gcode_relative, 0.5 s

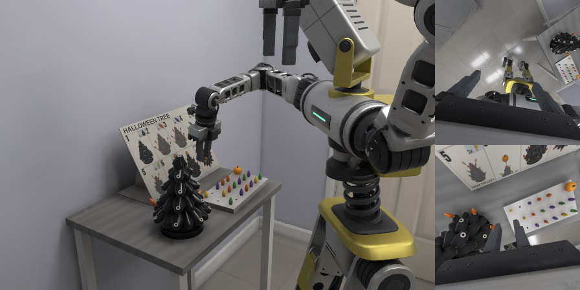R 355 -371 190, 6 -17 -98, -74 -67 7, 26. L 280 195 591, 0 0 -100, 0 -100 0, 110. Base. Camera 480 864 669, -13 -93 -34, -99 14 0

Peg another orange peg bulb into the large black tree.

T1 G91 G1 X-78.3 Y-42.0 Z-75.1 A-4.1 B-8.5 C-1.3 S26.1
